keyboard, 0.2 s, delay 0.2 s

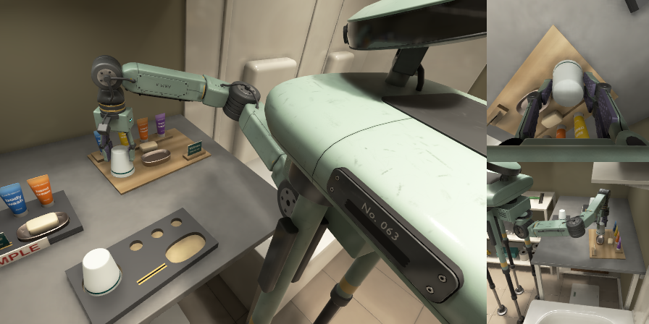R -302 495 653, 0 100 0, -100 0 -2, 54. Base. Camera 1408, 8 58 81, 99 -14 0

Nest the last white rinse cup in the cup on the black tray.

> d9 r19 s38 x4
